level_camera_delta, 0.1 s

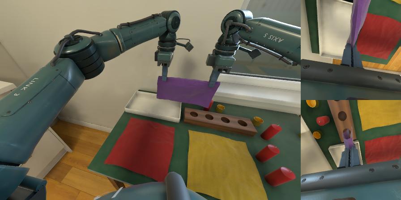R 257 229 398, -1 100 -1, -27 -1 -96, 2. L 65 230 452, 1 100 -1, -29 -1 -96, 2. Base. Camera 484, 0 62 78, 100 0 0

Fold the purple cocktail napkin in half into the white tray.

R501500500500500500498 L501500500500500500503 B506512500
